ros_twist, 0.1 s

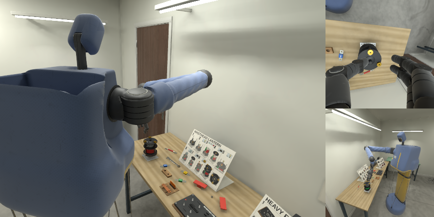R 699 -44 1132, 28 9 -96, 67 70 26, 60, tips 0 -42 177, 15 40 178, -15 40 179. Base. Camera -627 -501 1780, 92 21 -32, 23 -97 3

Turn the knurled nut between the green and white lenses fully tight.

twist: {linear: {x: -0.032, y: 0.018, z: 0.025}, angular: {x: -0.06, y: -0.08, z: 0.17}}
gripper: {position: 0.060}
thumb: {thumb_x: 0.000, thumb_y: 0.000, thumb_z: 0.000}
index: {index_x: 0.000, index_y: 0.000, index_z: 0.000}
middle: {middle_x: 0.000, middle_y: 0.000, middle_z: 0.000}
cmd_vel: {linear: {x: 0.000, y: 0.000}, angular: {z: 0.00}}
